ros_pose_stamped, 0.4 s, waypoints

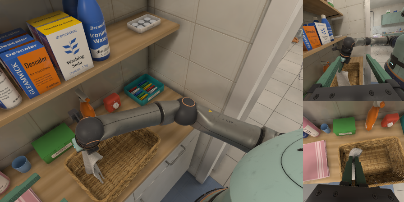R 542 116 1130, 46 1 -89, -17 -98 -10, 7. L 388 256 1314, 19 -98 -7, -98 -18 -4, 80. Camera 141 200 1725, 48 -49 -73, -72 -69 -1
right_pose: {position: {x: 0.5420, y: 0.1158, z: 1.1304}, orientation: {x: -0.967, y: 0.094, z: -0.235, w: 0.028}}
right_gripper: {position: 0.0066}
left_pose: {position: {x: 0.3879, y: 0.2563, z: 1.3136}, orientation: {x: 0.554, y: -0.478, z: 0.534, w: 0.424}}
left_gripper: {position: 0.0800}

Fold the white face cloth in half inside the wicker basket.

right_pose: {position: {x: 0.5409, y: 0.1332, z: 1.1200}, orientation: {x: -0.960, y: 0.141, z: -0.234, w: 0.066}}
right_gripper: {position: 0.0056}
left_pose: {position: {x: 0.3879, y: 0.2560, z: 1.3136}, orientation: {x: 0.554, y: -0.478, z: 0.534, w: 0.424}}
